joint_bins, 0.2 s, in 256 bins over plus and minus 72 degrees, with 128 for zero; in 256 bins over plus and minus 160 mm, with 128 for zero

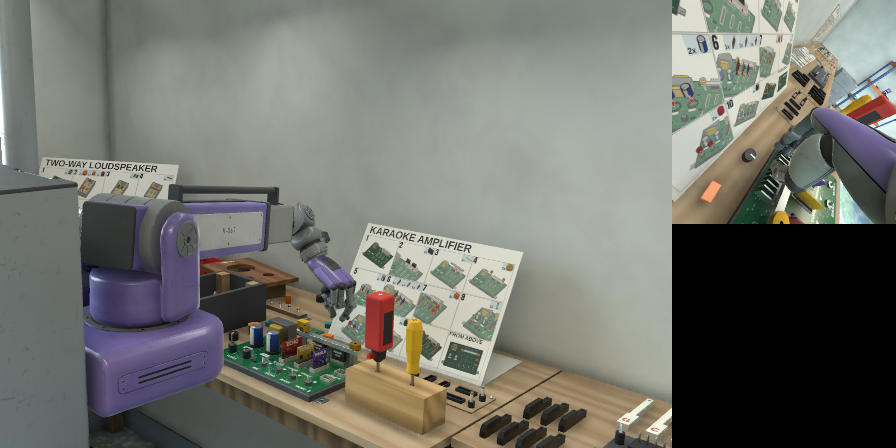R joints -21 82 112 -36 -90 106, 629 107 102, 2 1 -100, 13 -99 0, 15, tips 15 32 121, 23 63 123, 6 63 122, -8 31 78, -18 32 70. Torso joints 690. Base. Camera -558 -982 646, 72 67 -21, 69 -73 3

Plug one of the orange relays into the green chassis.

128 128 128 128 128 128 86 128 115 130 127 143 128 127 120 122 128 128 128 128 128 128 128 128 128 128
